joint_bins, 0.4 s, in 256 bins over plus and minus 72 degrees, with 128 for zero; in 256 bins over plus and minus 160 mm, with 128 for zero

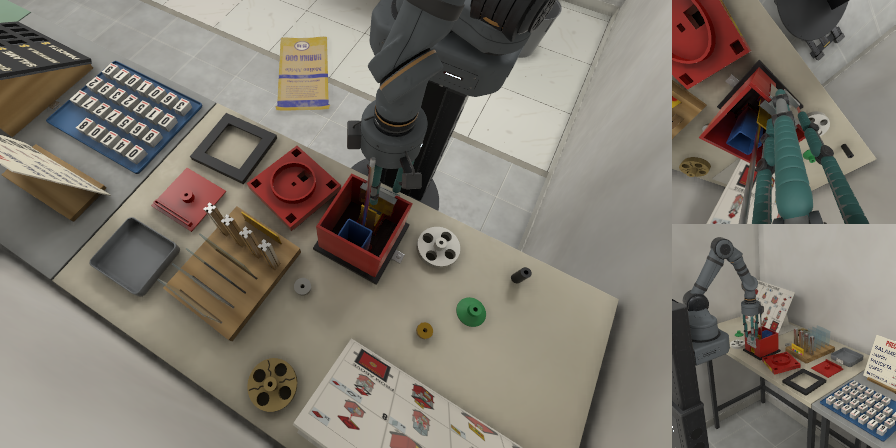R joints -69 83 25 129 -6 29 68, 395 81 125, 0 1 -100, -100 1 0, 47. Torso joints 854. Base. Camera 755 191 754, -35 -21 -91, -50 86 -1

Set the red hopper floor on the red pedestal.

139 128 110 125 120 153 118 119 128 128 128 128
